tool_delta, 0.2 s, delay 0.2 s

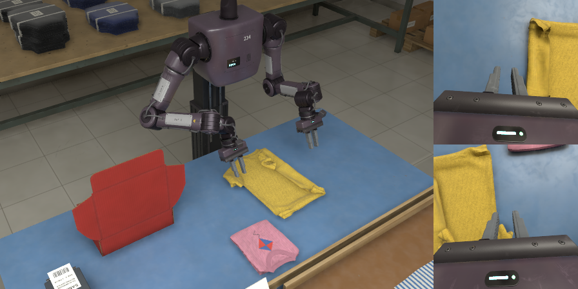R 84 1229 1463, 30 90 -31, -83 9 -56, 25. L 407 1219 1632, 23 91 -35, -83 0 -56, 20. Base. Camera 1350, -1 60 80, 100 1 0

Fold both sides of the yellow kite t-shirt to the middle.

R519493521499496500503 L475521496500499500505 B500500500
